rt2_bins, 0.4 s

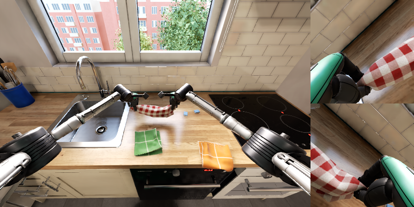R 646 -107 251, 6 0 -100, 100 7 6, 1, tips 16 34 125, 22 50 126, 4 49 126, -12 47 121, -28 61 109. L 641 121 248, 6 -1 -100, -99 10 -6, 2, tips 15 -35 125, 19 -52 126, 5 -51 127, -13 -47 121, -27 -49 109. Base. Head 0 39. Camera 88 0 733, 77 0 -63, 0 -100 0

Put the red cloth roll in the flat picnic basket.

0 127 128 136 128 127 129 255 128 128 128 128 128 128 128 128 128 128 128 128 129 127 128 127 128 136 128 126 129 255 128 128 128 128 128 128 128 128 128 128 128 128 128 128 128 128 128 128 128 128
